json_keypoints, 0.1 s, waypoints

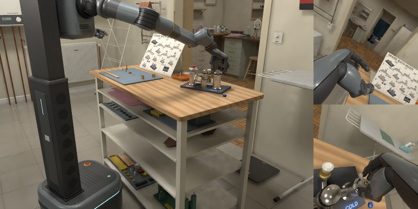R 539 -665 967, -1 0 -100, 76 -65 -1, 29, tips 17 23 123, 25 68 125, 6 68 124, -13 40 63. L 587 358 1109, 19 -91 -38, -98 -21 0, 19, tips 17 -22 124, 26 -71 125, 6 -44 75, -13 -40 67. Base. Camera -808 -1314 1288, 73 60 -34, 63 -78 -1
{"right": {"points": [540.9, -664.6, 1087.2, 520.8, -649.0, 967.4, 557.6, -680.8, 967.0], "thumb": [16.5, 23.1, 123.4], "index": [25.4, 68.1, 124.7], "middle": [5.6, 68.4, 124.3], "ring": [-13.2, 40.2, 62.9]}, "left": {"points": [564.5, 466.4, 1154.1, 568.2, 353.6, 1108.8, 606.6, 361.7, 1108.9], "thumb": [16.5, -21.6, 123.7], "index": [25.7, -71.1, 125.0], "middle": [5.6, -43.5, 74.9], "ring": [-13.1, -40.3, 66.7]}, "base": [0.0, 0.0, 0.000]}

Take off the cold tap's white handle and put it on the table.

{"right": {"points": [540.9, -664.6, 1092.4, 526.1, -653.7, 972.6, 552.3, -676.3, 972.3], "thumb": [17.4, 29.3, 122.3], "index": [25.4, 64.5, 124.1], "middle": [5.6, 64.8, 123.2], "ring": [-13.2, 40.2, 60.7]}, "left": {"points": [564.7, 466.3, 1153.5, 567.7, 353.2, 1108.8, 606.8, 361.4, 1108.5], "thumb": [16.7, -20.8, 123.5], "index": [26.0, -71.6, 124.8], "middle": [5.6, -43.6, 74.0], "ring": [-13.2, -39.8, 66.3]}, "base": [0.0, 0.0, -0.001]}
